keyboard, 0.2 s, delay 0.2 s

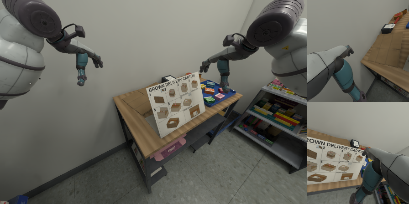R 275 223 441, 0 100 0, -6 0 100, 119, tips 21 -45 130, 30 160 131, 6 160 131. L -289 205 463, 1 100 0, 6 0 -100, 119, tips 22 45 130, 30 -160 130, 6 -160 131. Base. Camera 535, 0 62 79, 100 0 0

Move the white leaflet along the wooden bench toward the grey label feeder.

B 3 -34 1.6
